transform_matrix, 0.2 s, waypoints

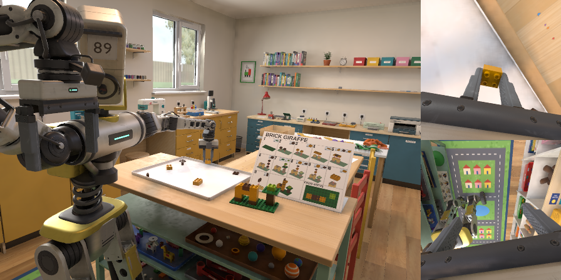R 279 -373 382, 0 0 -100, 0 -100 0, 110. L 129 774 50, 0 0 -100, 91 41 0, 31. Base. Camera 657 -727 514, -32 92 -21, 94 33 4
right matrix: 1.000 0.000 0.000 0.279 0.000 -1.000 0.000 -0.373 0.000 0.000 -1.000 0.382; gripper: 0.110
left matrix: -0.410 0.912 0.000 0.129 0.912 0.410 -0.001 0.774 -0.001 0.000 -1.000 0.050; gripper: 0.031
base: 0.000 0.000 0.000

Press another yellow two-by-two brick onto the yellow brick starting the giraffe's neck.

left matrix: -0.269 0.963 0.001 0.157 0.963 0.269 0.000 0.742 -0.001 0.001 -1.000 0.078; gripper: 0.021
